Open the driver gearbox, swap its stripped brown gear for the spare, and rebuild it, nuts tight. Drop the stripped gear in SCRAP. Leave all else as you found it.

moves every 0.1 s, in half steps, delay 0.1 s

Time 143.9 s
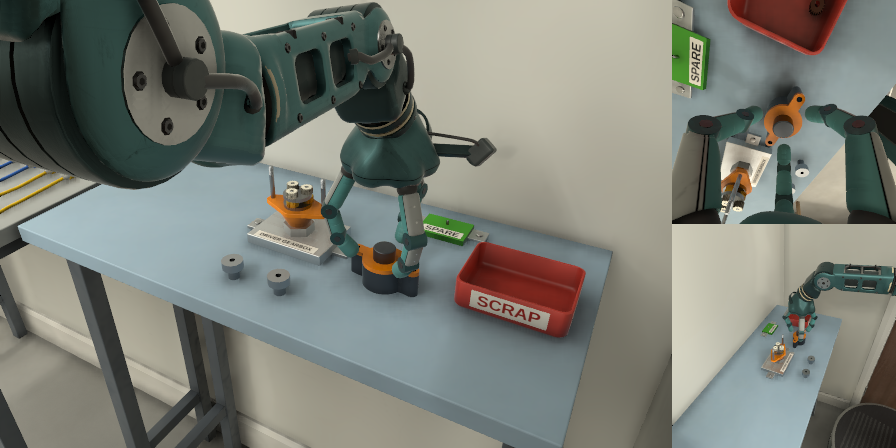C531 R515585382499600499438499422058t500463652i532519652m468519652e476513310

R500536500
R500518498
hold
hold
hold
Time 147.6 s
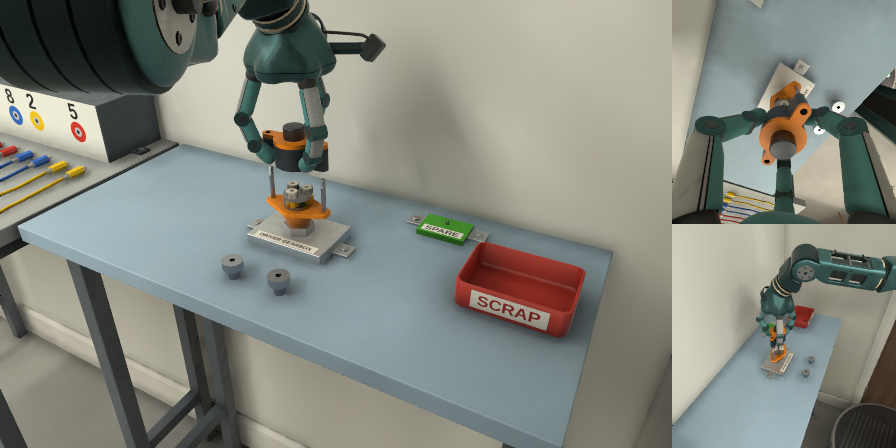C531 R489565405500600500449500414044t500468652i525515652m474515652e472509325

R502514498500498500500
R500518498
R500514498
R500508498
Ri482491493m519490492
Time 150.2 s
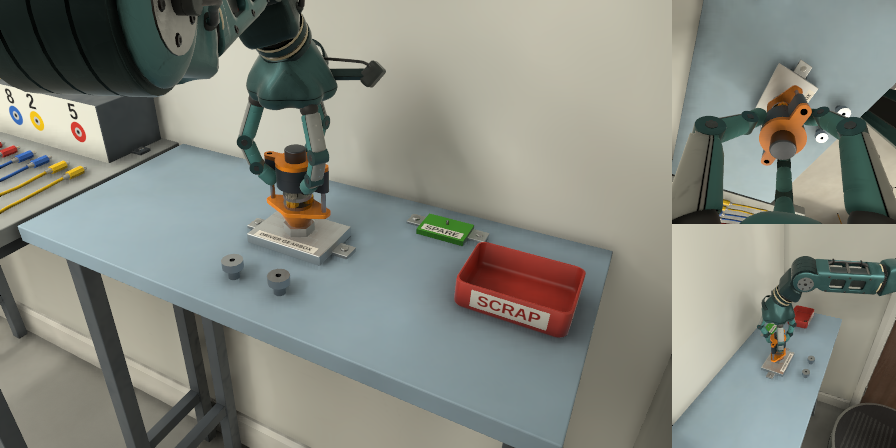C531 R489572405499600500450500414044t500468652i525515652m474515652e472509324

R500510498i482493493m519491492
R500510498i482493493m519491492
R500506498i482493493m519491492
Ri482493493m519491492
Ri482493493m519491492
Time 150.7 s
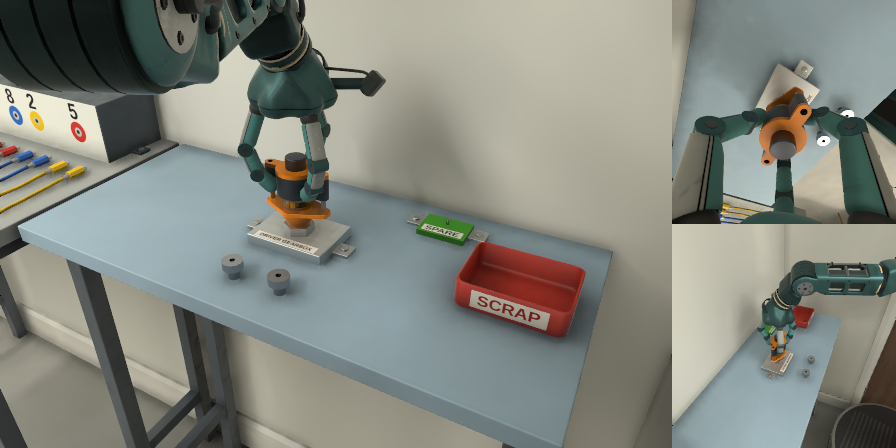C531 R489574405499600500449499414044t500468652i525515652m474515652e472508325

Ri482493493m519491492
R500500498i482493493m519491492
R500510498i482493493m519491492
R500520500i482493493m519491492
R502522500i482493493m519491492
R502516500i482493493m519491492
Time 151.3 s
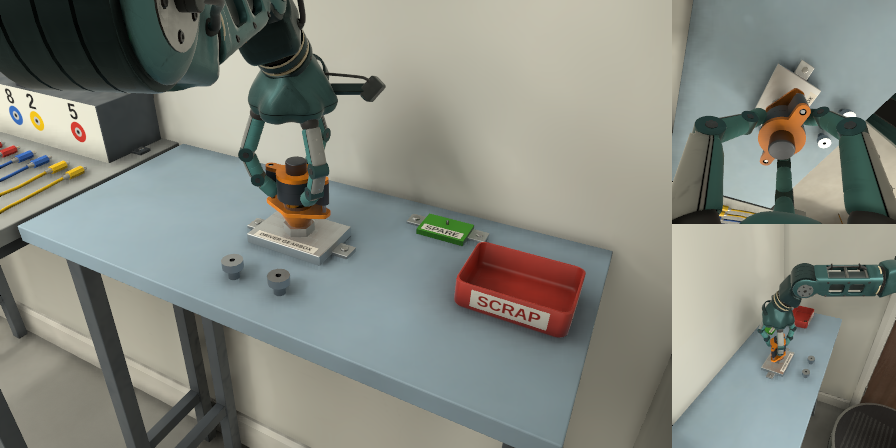C531 R489576405499600500450499414044t500468652i525515652m474515652e472508325

Ri482493493m519491492
R500502500i482493493m519491491
Ri482493493m519491491
Ri482493493m519491491
Rt500512496i486495495m515493494
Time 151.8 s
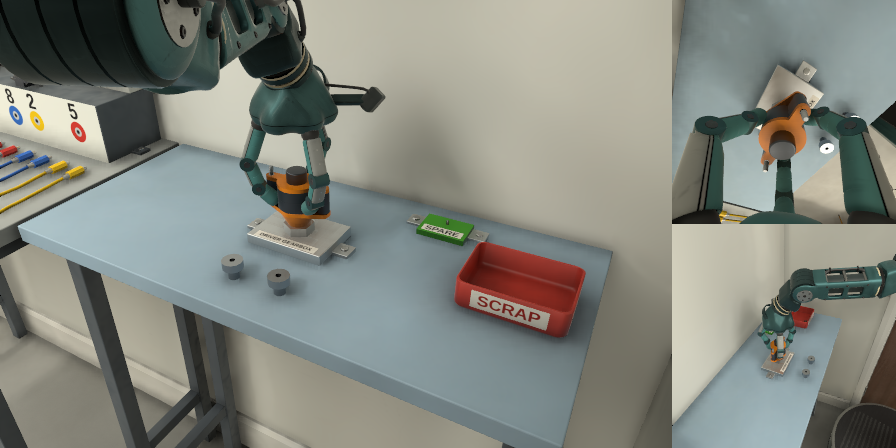C531 R490579405499600500450500414044t500468652i525515652m474515652e472508326

Rt500504499i495498499m505498499
Rt500499500i501500500m499500500
Rt500499500
Rt500498500i501501500m499501500
Rt500498500i502501500m499501500
R500498500t500496500i503502500m497502500
R500482498t500498500
R498466496i503502500m497502500
R494452494
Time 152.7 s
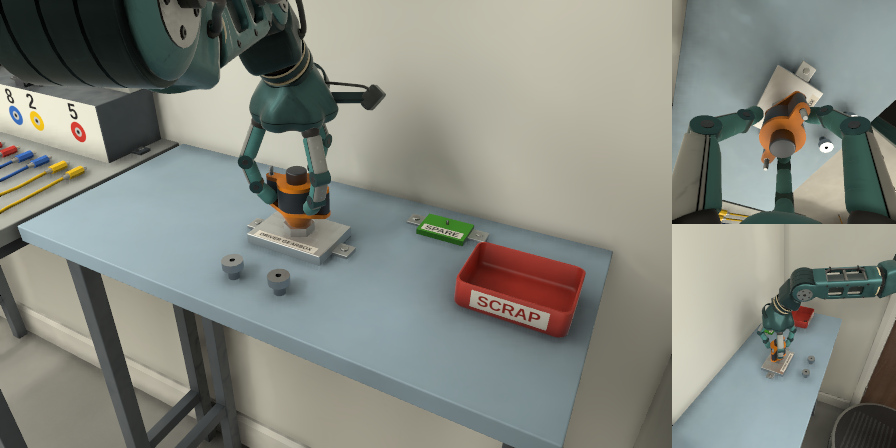C531 R490577405499600500450500414053t500463652i529517652m470517653e472508325

R488446490i502501500
R478444478500498500500
R468450466500494500500
R454466450500488500500
R443488441498484500500t500499500
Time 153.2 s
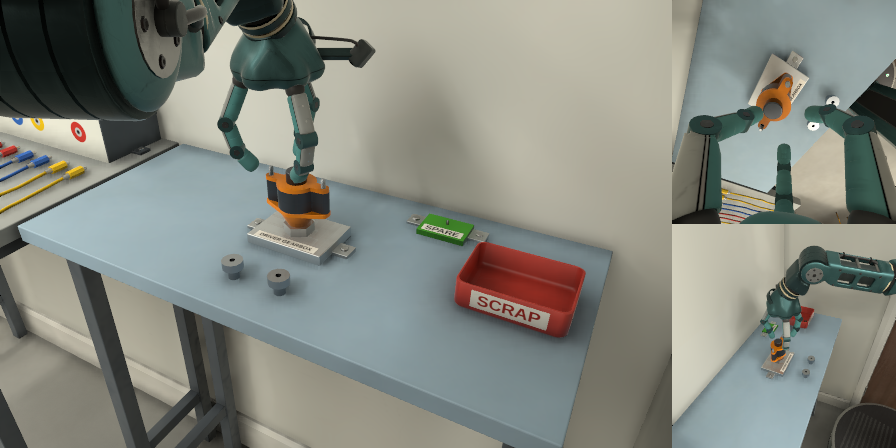C531 R485564400500600501451500413057t500463652i532518652m468518653e470511319

R443516441498484500500
R452540450498484500500
R466564464500484500500
R478574478500486500500
R490564488500490502500
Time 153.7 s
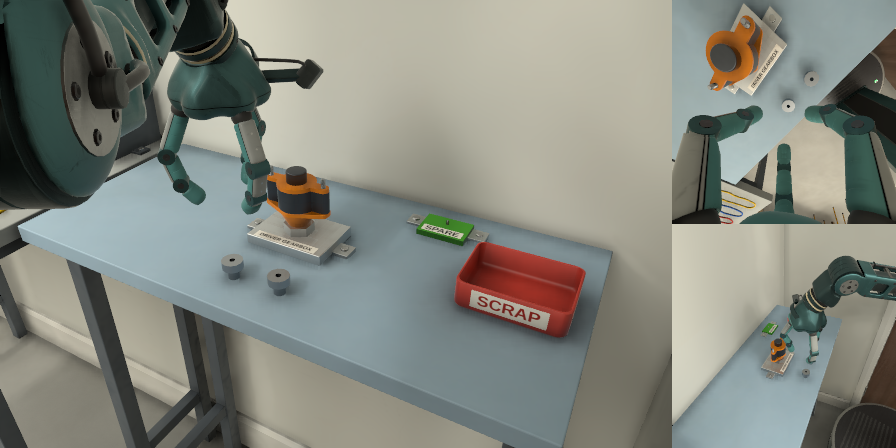C531 R472570387500600500464500407057t500462652i532518652m468518653e467514305

R496544496
R500522500
R500508500
hold
hold
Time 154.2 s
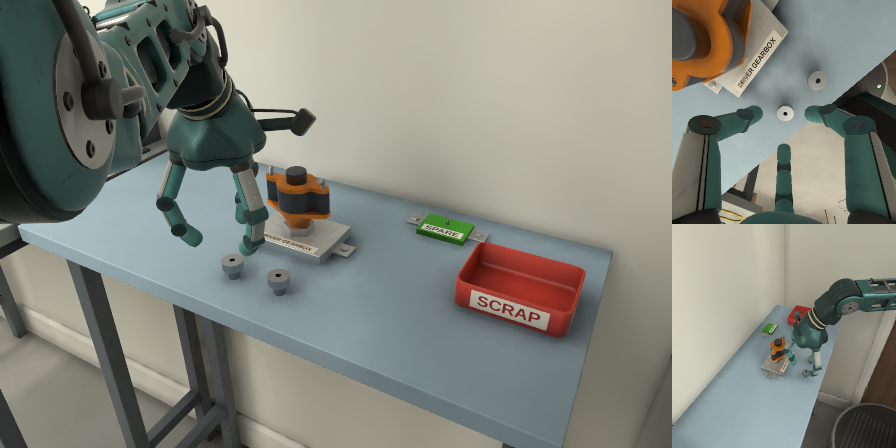C531 R471580386499600500469500405057t500462652i532518652m468518653e467514303

R502522498t500503500i498499500m503498500
R502544496t500508500i493496500m507496500
R502548496t500506500i496498500m504498500
R500538500t500504499i493496498m506496498
R500520500t500501500i498499500m502499500
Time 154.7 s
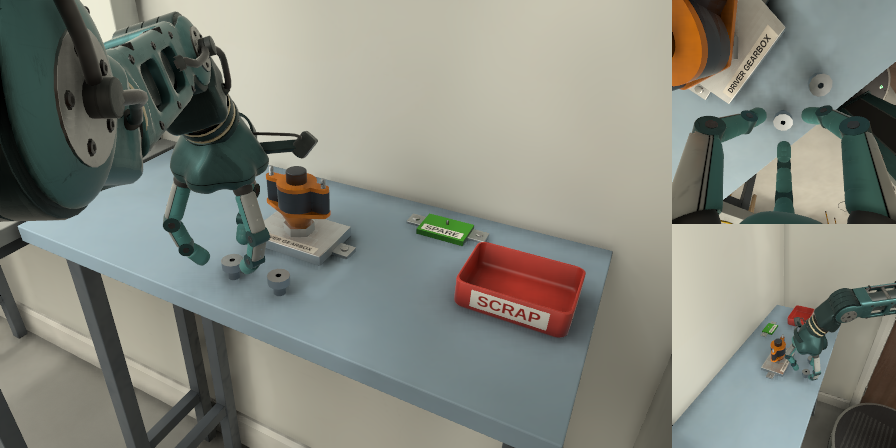C531 R471587385499600500469500405046t500469652i528516653m473516653e467514304

R500506500t500504500i496498500m504498500
R500500500
Rt500504500
Rt500505499i493496498m507496498
Rt500502500i498499500m502499500
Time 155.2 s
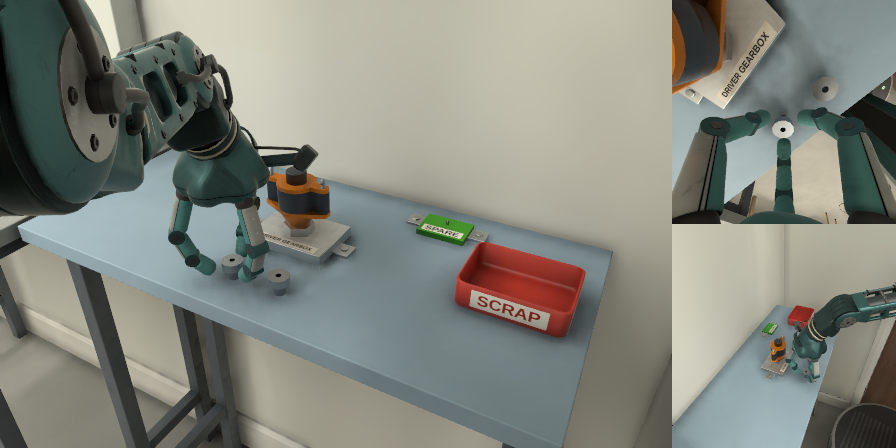C531 R471589385499600500468500405037t500473652i523513652m477513652e467514305

Rt500504501i497498501m503498501
Rt500503501i498499501m502499501
Rt500504500i497498500m504498500
Rt500505500i496497500m505497500
Rt500505500i496498500
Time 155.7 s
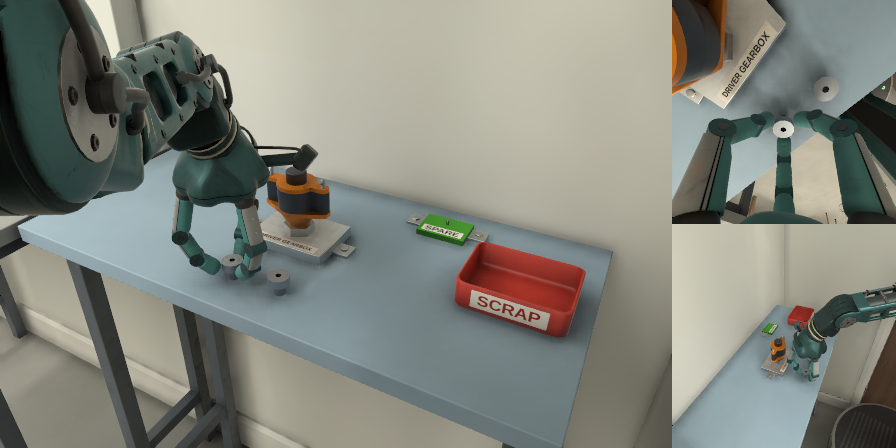C531 R471589385499600500468500405026t500479653i519511652m482511652e467514305

Rt500503500i496498500m502499500
Rt500504498i495497497m506497497
Rt500510494i487493492m514492492
Rt500516491i481489488m520488487
R500490500t500516492i481489489m520488488
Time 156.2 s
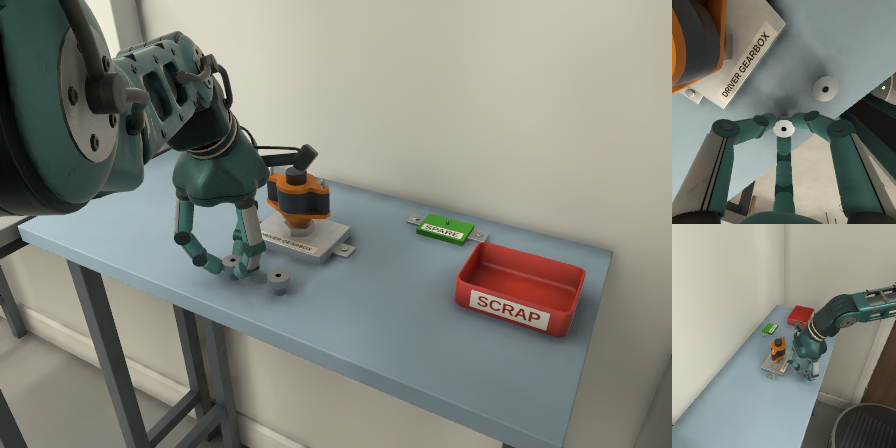C531 R471589385499600500468500405020t500482652i516509652m485509652e467514305

R500474500i481489489
R500450500m519489489
R500428500
R504410508
R508404520
